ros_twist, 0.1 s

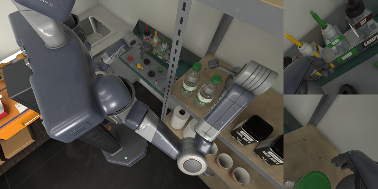R 492 -356 1230, 0 0 -100, 94 34 0, 96, tips 15 -12 123, 21 106 124, 4 106 125, -13 107 122, -28 104 102. L 470 194 988, 0 0 -100, -98 -21 0, 72, tips 15 -3 124, 24 -91 126, 6 -90 125, -10 -40 66, -21 -39 60. Base. Camera 59 -432 1744, 23 43 -87, 82 -57 -7

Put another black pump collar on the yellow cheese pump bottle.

right_twist: {linear: {x: 0.000, y: 0.000, z: 0.000}, angular: {x: 0.00, y: 0.00, z: 0.00}}
right_gripper: {position: 0.096}
right_thumb: {thumb_x: 0.000, thumb_y: 0.000, thumb_z: 0.000}
right_index: {index_x: 0.000, index_y: 0.000, index_z: 0.000}
right_middle: {middle_x: 0.000, middle_y: 0.000, middle_z: 0.000}
right_ring: {ring_x: 0.000, ring_y: 0.000, ring_z: 0.000}
right_little: {little_x: 0.000, little_y: 0.000, little_z: 0.000}
left_twist: {linear: {x: -0.012, y: -0.018, z: -0.046}, angular: {x: 0.00, y: 0.00, z: 0.00}}
left_gripper: {position: 0.072}
left_thumb: {thumb_x: 0.000, thumb_y: 0.000, thumb_z: 0.000}
left_index: {index_x: 0.000, index_y: 0.000, index_z: 0.000}
left_middle: {middle_x: 0.000, middle_y: 0.000, middle_z: 0.000}
left_ring: {ring_x: 0.000, ring_y: 0.000, ring_z: 0.000}
left_little: {little_x: 0.000, little_y: 0.000, little_z: 0.000}
cmd_vel: {linear: {x: 0.000, y: 0.000}, angular: {z: 0.00}}
